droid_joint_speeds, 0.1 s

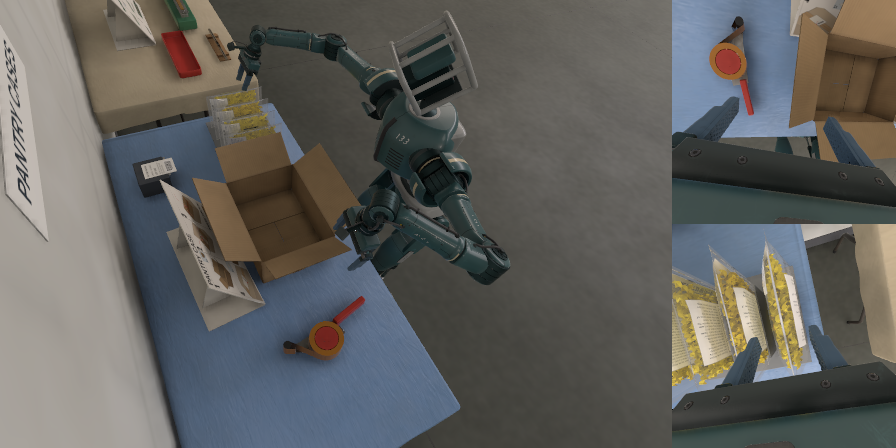R joints 85 79 -81 64 96 -72 -23, 488 -623 206, 38 4 -92, 11 -99 0, 62. L joints 138 77 -110 112 109 -92 38, 403 338 360, 26 -17 -95, 1 -98 18, 110. Torso joints 370. Base. Camera 706 829 1240, -28 -52 -81, -94 33 11

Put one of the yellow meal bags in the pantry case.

[-0.31, -0.24, -0.06, -0.28, 0.12, 0.36, -0.10, 0.43, 0.00, 0.00, 0.00, -0.01, 0.00, 0.00, 0.00, 0.00, 0.000, 0.000, 0.000, 0.00]
